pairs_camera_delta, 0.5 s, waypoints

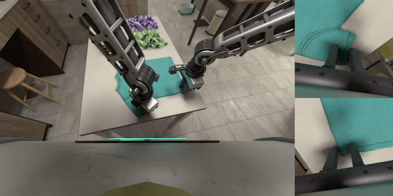R 180 -45 493, 0 46 89, -21 -87 45, 28. L -16 46 444, -1 46 89, 69 65 -33, 28. Base. Head 0 62. Camera 1268, 0 -47 -88

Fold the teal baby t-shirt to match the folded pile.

R: position x=+0 y=+1 z=+2 rotation rx=-0.7 ry=+0.0 rz=+0.1 grip=-5 | L: position x=+1 y=+3 z=+3 rotation rx=-0.8 ry=+0.3 rz=-0.4 grip=-4 | base forward=+0 left=+0 turn_left=+0.0
